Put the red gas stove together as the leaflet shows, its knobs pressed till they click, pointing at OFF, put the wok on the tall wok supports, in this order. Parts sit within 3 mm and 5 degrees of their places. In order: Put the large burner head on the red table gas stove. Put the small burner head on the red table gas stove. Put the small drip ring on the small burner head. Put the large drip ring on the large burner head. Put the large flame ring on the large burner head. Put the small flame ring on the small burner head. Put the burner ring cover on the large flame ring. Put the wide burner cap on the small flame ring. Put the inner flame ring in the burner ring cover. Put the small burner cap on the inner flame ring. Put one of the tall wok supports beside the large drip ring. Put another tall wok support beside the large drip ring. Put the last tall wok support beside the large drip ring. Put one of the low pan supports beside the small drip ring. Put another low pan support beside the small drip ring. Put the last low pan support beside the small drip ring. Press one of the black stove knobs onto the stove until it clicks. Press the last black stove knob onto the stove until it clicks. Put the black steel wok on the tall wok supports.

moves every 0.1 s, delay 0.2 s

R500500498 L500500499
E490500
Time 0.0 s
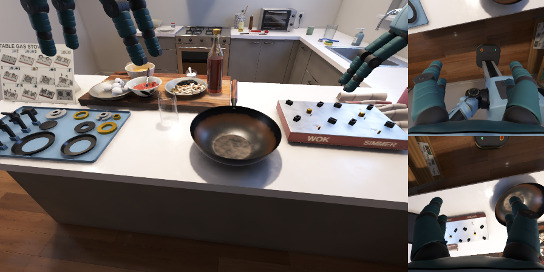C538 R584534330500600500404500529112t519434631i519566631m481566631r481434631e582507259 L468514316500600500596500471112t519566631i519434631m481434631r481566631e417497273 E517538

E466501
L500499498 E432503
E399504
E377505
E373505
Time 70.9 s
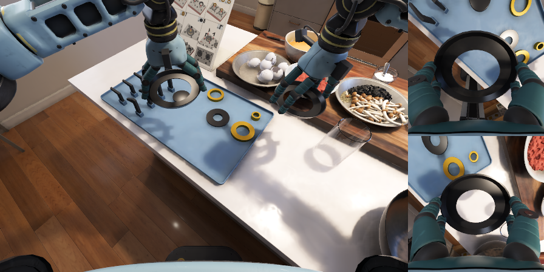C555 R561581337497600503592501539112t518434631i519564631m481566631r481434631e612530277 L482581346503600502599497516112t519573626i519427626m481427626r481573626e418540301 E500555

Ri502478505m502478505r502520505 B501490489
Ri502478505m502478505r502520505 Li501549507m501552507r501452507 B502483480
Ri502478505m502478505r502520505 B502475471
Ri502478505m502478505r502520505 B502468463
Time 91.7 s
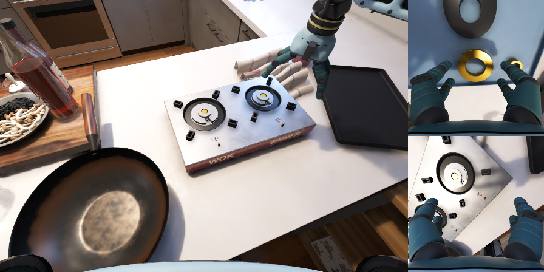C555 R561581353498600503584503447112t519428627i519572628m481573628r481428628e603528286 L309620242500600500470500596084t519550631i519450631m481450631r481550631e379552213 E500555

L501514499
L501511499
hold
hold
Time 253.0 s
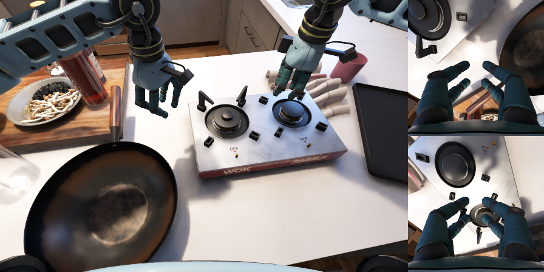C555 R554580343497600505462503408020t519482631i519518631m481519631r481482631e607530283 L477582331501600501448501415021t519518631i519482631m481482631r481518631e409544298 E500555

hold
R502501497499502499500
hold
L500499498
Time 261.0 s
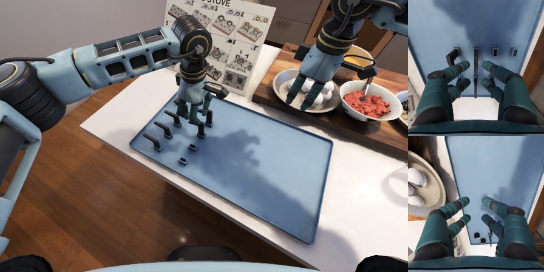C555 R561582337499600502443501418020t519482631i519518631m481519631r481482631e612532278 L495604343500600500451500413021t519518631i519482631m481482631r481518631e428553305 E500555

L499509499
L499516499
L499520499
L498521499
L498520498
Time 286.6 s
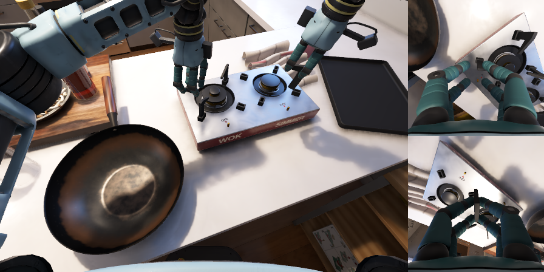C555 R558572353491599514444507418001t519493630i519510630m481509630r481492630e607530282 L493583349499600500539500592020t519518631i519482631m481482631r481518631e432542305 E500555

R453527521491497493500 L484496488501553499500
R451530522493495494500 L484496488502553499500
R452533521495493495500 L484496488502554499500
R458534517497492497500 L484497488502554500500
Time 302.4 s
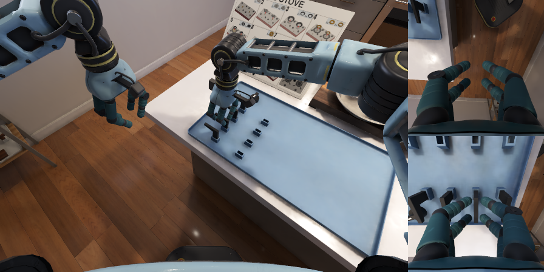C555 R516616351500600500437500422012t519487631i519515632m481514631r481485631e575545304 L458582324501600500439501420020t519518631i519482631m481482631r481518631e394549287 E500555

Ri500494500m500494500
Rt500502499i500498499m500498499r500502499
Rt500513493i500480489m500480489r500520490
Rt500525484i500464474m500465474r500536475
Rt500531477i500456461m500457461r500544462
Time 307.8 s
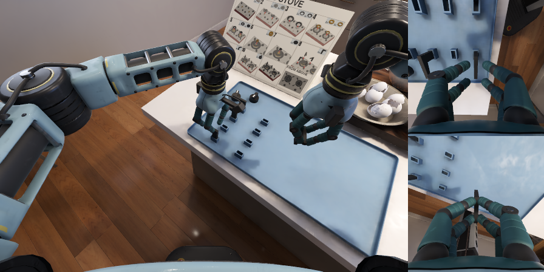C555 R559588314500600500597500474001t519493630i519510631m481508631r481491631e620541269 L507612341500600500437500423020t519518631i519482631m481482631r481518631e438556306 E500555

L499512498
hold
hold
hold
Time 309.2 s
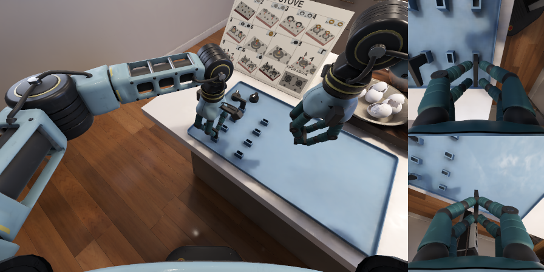C555 R559588314500600500597500474001t519493630i519510631m481508631r481491631e620541269 L506616341500600500437500423009t519512631i519487631m481486631r481513631e438558306 E500555

Rt500527482i500457461m500458462r500542463 Lt500498499i500502499m500501499r500498499
Lt500487493i500520490m500519490r500481490
Lt500476485i500536475m500535476r500465475
Lt500469477i500544461m500543463r500457462
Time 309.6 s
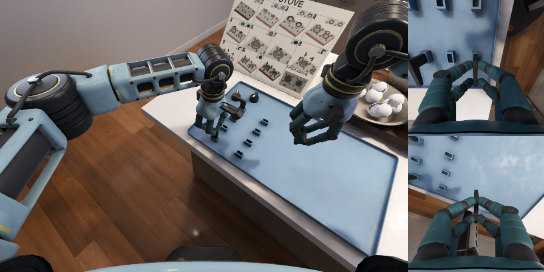C555 R559588314500600500597500474001t519493630i519510631m481508631r481491630e620541269 L506616341500600500437500423003t519508631i519489631m481489631r481509631e438558306 E500555

Lt500470478i500544462m500542464r500459463
Lt500471479r500459464
hold
Li500543463
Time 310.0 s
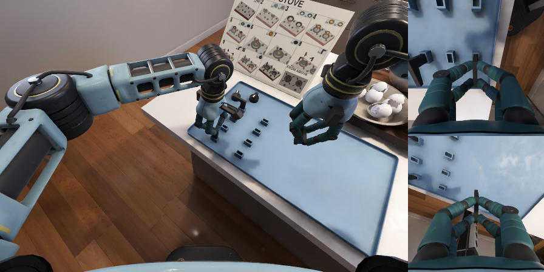C555 R559588314500600500597500474001t519493630i519510631m481508631r481491630e620541269 L506616341500600500437500423001t519507630i519490631m481490630r481507630e438558306 E500555

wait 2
L499489499
L499479499500498500500
L499471499500491500500
L499469499500482500500
L499471498500471500500
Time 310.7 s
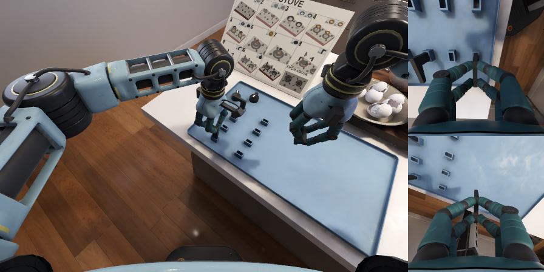C555 R559588314500600500597500474001t519493630i519510631m481508631r481491630e620541269 L507613341500600500437500422001t519507630i519490631m481490630r481507630e438557306 E500555

L499475499500461500500
L499478499500455500500
L499480499500451500500
L499479499500450500500
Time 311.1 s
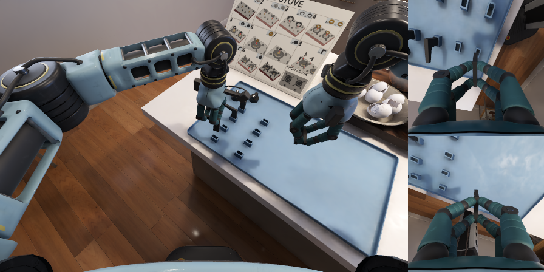C555 R559588314500600500597500474001t519493630i519510631m481508631r481491630e620541269 L506604341500600500465500406001t519507630i519490631m481490630r481507630e438553306 E500555

L498480499500449500500t500472480i500543461
L498480500500449500500
L498480500501449500500
L498480500501450500500i500543462
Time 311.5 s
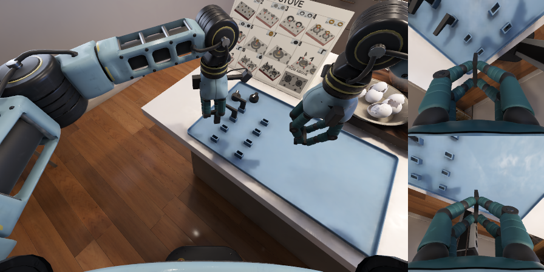C555 R559588314500600500597500474001t519493630i519510631m481508631r481491630e620541269 L506598341499600500520500402001t519507630i519490631m481490630r481507630e438551306 E500555

L498480500500450500500
L497480501500449499500
L497480501500449499500
L497480501500449500500
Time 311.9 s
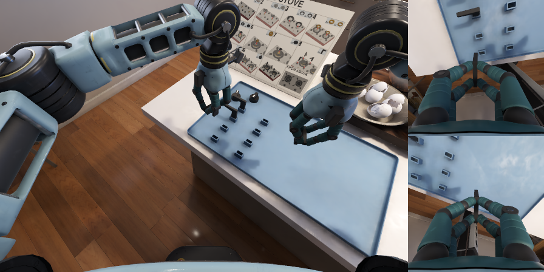C555 R559588314500600500597500474001t519493630i519510631m481508631r481491630e620541269 L506592341499600500568500427001t519507630i519490631m481490630r481507630e439548306 E500555

L496480501500449500500
L496480502501449499500
L496481503501449498500
L495481503502449496500
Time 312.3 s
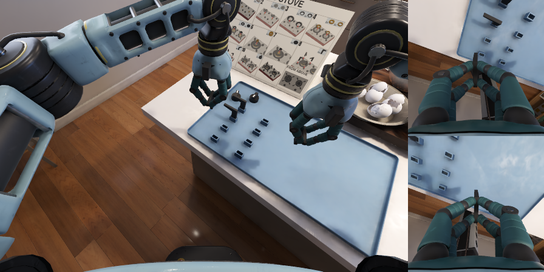C555 R559588314500600500597500474001t519493630i519510631m481508631r481491630e620541269 L506586342500600500597500475001t519507630i519490631m481490630r481507630e439545306 E500555

L494481503502450494500
Rt499527483i500456460 L494482503502451493500
L493483504501454492500
L492483507501460492500
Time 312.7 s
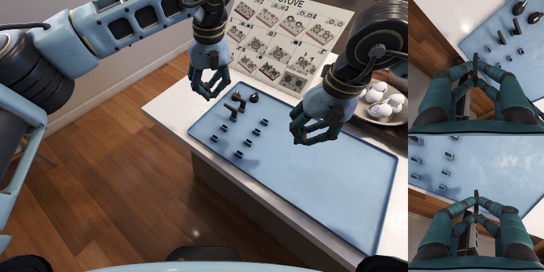C555 R559588314500600500597500474001t519493630i519510631m481508631r481491630e620541269 L504580344504600503595495530001t519507630i519490631m481490630r481507630e437542306 E500555

L490483510502467492500
L487485513502477494500
L486488515502485496500
L488493511
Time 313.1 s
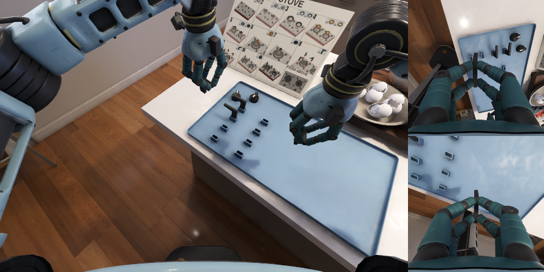C555 R559588314500600500597500474001t519493630i519510631m481508631r481491630e620541269 L502575346511599507573487567001t519507630i519490631m481490630r481507630e433541305 E500555

L493496506
L497498501501499500500t499472482
hold
L499499499
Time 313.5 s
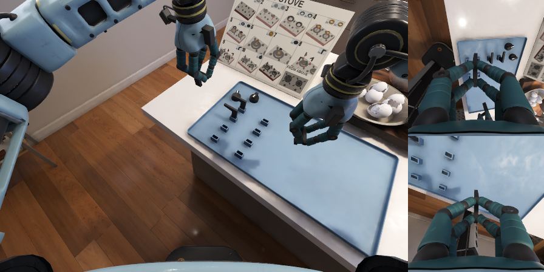C555 R559588314500600500597500474001t519493630i519510631m481508631r481491630e620541269 L499573350512599510566485574001t519507630i519490631m481490630r481507630e431540305 E500555

hold
B500498497
B498492488
B496482476
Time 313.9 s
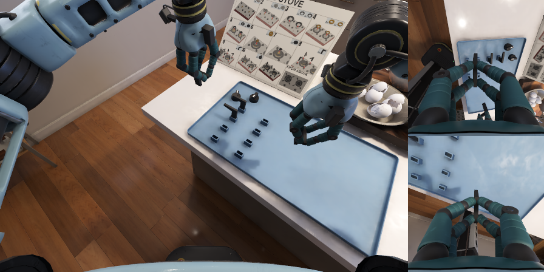C555 R559588314500600500597500474001t519493630i519510631m481508631r481491630e620541269 L499572350512599510566484574001t519507630i519490631m481490630r481507630e431540305 E500555

L503499497 B493473463
B491464451
B489457440
B488451432
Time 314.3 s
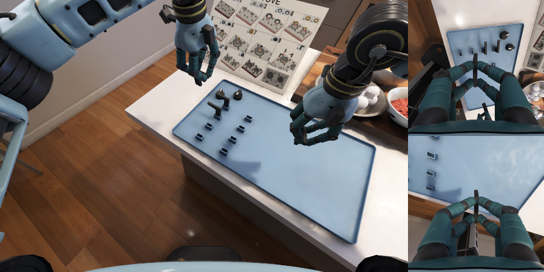C555 R560587313501600500597499474001t519493630i519510631m481508631r481491630e619541270 L500573350513599510566484574001t519507630i519490631m481490630r481507630e429540303 E500555

Li500544461r500460465 B486448426
B484445422
B484444420
B484444421
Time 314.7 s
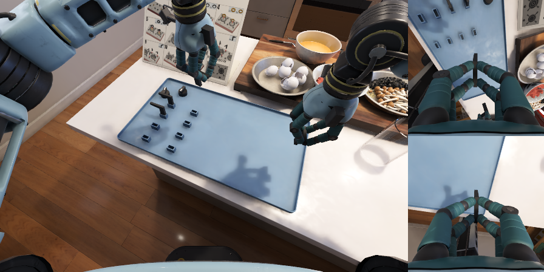C555 R559588313500600500597500474001t519493630i519510631m481508631r481491630e616541272 L499573350512599510566485574001t519507630i519490631m481490630r481507630e425540303 E500555

B485446425
B486450430
B489456437
B491462447
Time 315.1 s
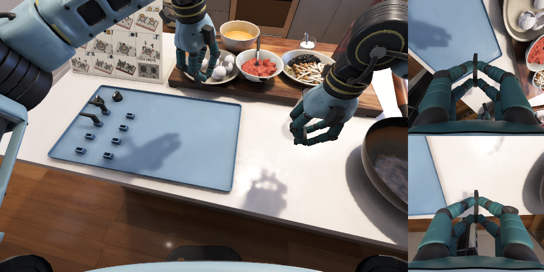C555 R559588314500600500597500474001t519493630i519510631m481508631r481491630e615541272 L499572350512599510566485574001t519507630i519490631m481490630r481507630e425540303 E500555

B493470459
B495479471
B497489484
B499495494
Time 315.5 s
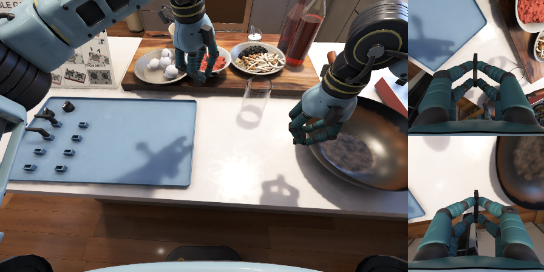C555 R558588314500600500597500474001t519493630i519510631m481508631r481491630e617541271 L498573350512599510566485574001t519507630i519490631m481490630r481507630e427540304 E500555

Rt500526484i500456459 L496500499500500499500 B501496499
B503492500
L502499499 B504487499
B504481497
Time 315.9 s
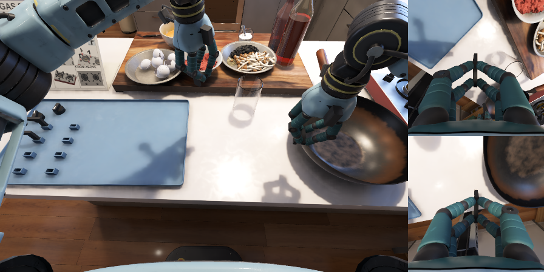C555 R559587314500600500597499474001t519493630i519509631m481508631r481491630e620541269 L499573351513599510566484574001t519507630i519490631m481490630r481507630e431540305 E500555

Lt500473482i500544460m500542463 B505476496
B507472496
B508468495
B509464495
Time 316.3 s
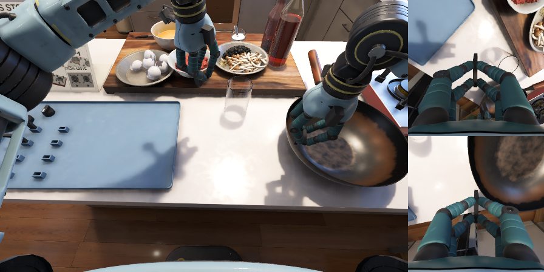C555 R559588314500600500597500474001t519493630i519509631m481508631r481491630e619541269 L499572350512599510566484574001t519507630i519490631m481490630r481507630e429540305 E500555

B510460494
B511456493
B511452493
B512449493
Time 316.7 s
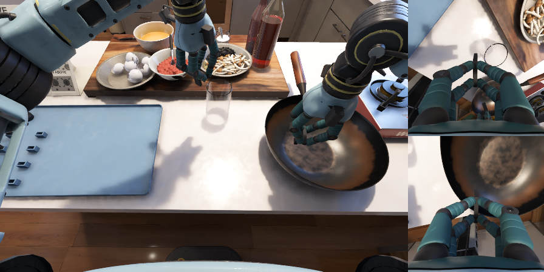C555 R559588314500600500597500474001t519493630i519509631m481508631r481491630e618541268 L499572350513599510566484574001t519507630i519490631m481490630r481507630e429540304 E500555

B513446492
B514443491
B514440491
B515438491
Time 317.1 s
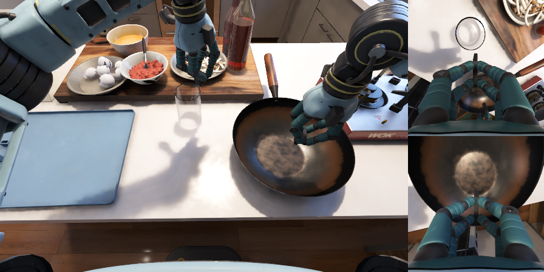C555 R559588314500600500597500474001t519493630i519509631m481508631r481491630e620541269 L499572350512599510566484574001t519507630i519490631m481490630r481507630e431540305 E500555

B515436490
B516434490
B516433490
B516432490
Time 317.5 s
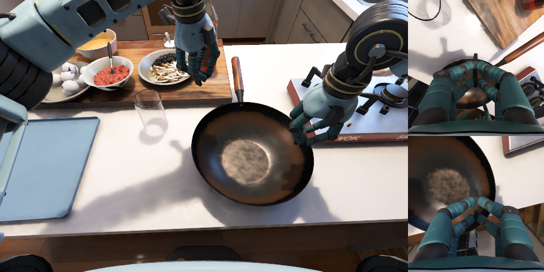C555 R559588314500600500597500474001t519493630i519509631m481508631r481491630e617541268 L499572350512599510566484574001t519507630i519490631m481490630r481507630e427540304 E500555

B516432489
B516431490
B517431490
B517431490
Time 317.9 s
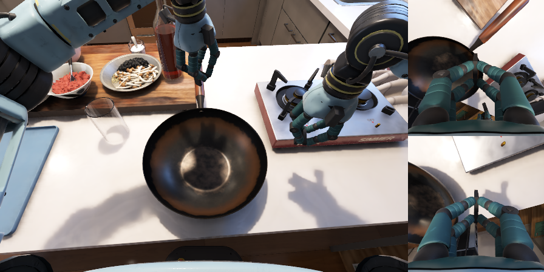C555 R559588314500600500597500474001t519493630i519509631m481508631r481491630e616541268 L499572350512599510566484574001t519507630i519490631m481490630r481507630e427540304 E500555

B516432489
B515434490
B515435490
B515437491
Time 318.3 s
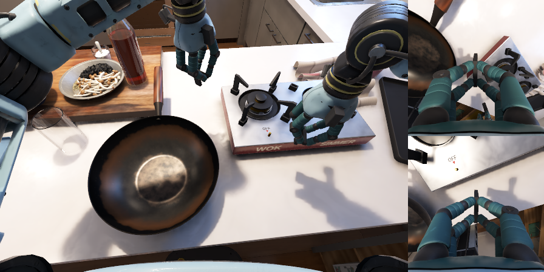C555 R559588314500600500597500474001t519493630i519509631m481508631r481491630e620541268 L499573350512599510566484574001t519507630i519490631m481490630r481507630e430540304 E500555

B515438491
B515441491
B514444491
B513447492
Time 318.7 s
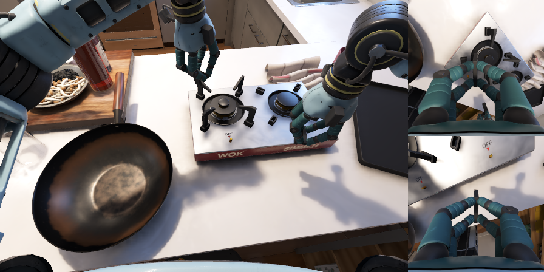C555 R559588314500600500597500474001t519493630i519509631m481508631r481491630e620541269 L499572350512599510566484574001t519507630i519490631m481490630r481507630e430540305 E500555

B512449493
B511453493
Lt500474483i500544459 B510457493
B509461494
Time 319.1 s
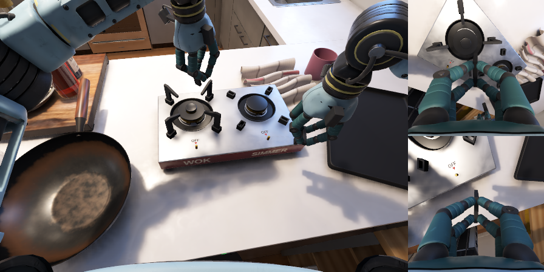C555 R559588314500600500597500474001t519493630i519509631m481508631r481491630e617541268 L499572350512599510566484574001t519507630i519490631m481490630r481507630e427540304 E500555

B509465495
B508469496
B506474496
B505478497
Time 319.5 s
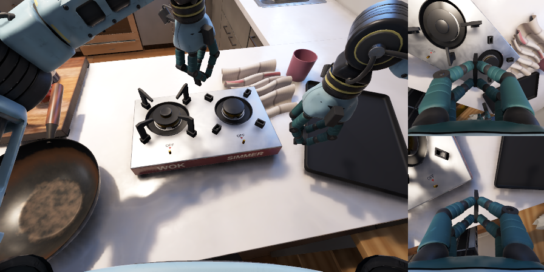C555 R559588314500600500597500474001t519493630i519509631m481508631r481491630e618541269 L499572350512599510566484574001t519507630i519490631m481490630r481507630e428540304 E500555

B504483497
L498499498 B503488498
B502493499
hold
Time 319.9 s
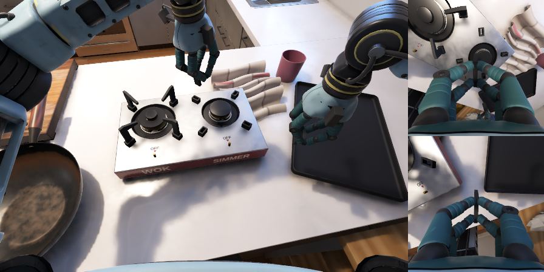C555 R559588314500600500597500474001t519493630i519509631m481508631r481491630e619541269 L499572350512599510566484574001t519507630i519490631m481490630r481507630e429540305 E500555

hold
hold
hold
hold
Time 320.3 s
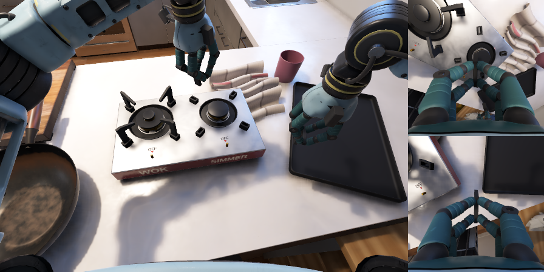C555 R559588314500600500597500474001t519493630i519509631m481508631r481491630e620541269 L499573350512599510566484574001t519507630i519490631m481490630r481507630e430540305 E500555

hold
hold
hold
L498500500
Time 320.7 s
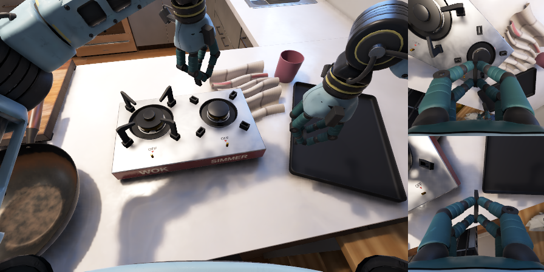C555 R559588314500600500597500474001t519493630i519509631m481508631r481491630e620541269 L499573350512599510566484574001t519507630i519490631m481490630r481507630e430540305 E500555

L496507505498500503500
L494516512496499506500
L492529522493498509500
L490539528491496510500
L489546529493494508500
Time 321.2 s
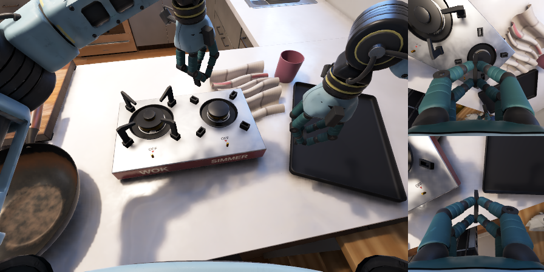C555 R559588314500600500597500474001t519493630i519509631m481508631r481491630e620541269 L499574352510599508566487574001t519507630i519490631m481490630r481507630e432540305 E500555

Rt499525485i500456458 L489549525496492505500
L491544517499492502500
L493535510
L496522504501496500500
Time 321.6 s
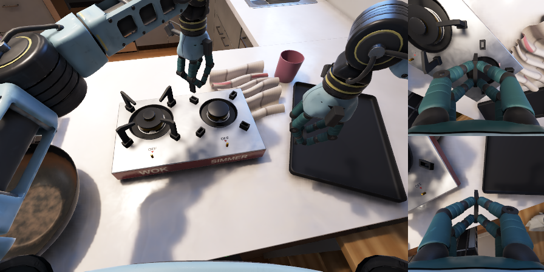C555 R559588314500600500597500474001t519493630i519509631m481508631r481491630e620541268 L496588361501600499562500578001t519507630i519490631m481490630r481507630e442544306 E500555

hold
hold
hold
hold
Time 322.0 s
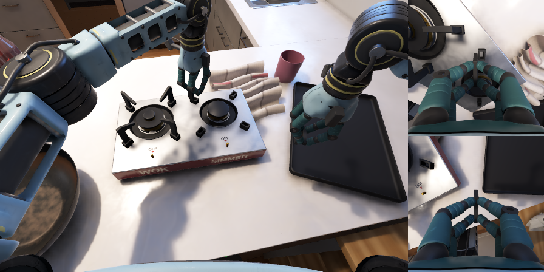C555 R559588314500600500597500474001t519492630i519509631m481508631r481491630e620541269 L494597364500600499558500581001t519507630i519490631m481490630r481507630e444548306 E500555

hold
Lt500474484i500544458m500542462
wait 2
L499500499
L501500501501501501500
L503501502501501502500
L504501503501501503500
